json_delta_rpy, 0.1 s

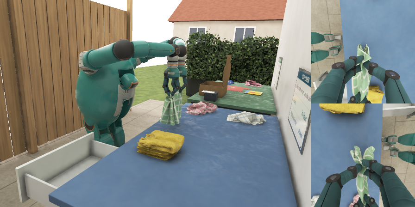R 464 -54 1041, 0 1 -100, -100 0 0, 0, tips 0 -11 144, 12 3 145, -12 2 145. L 468 62 1040, 2 1 -100, 100 -1 2, 0, tips 0 9 144, 12 -4 146, -12 -5 145. Base. Camera 914 -1136 1290, -43 86 -26, 89 46 4

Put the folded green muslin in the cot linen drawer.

{"base": {"forward": -28.0, "left": -4.4, "turn_left": 0.0}}
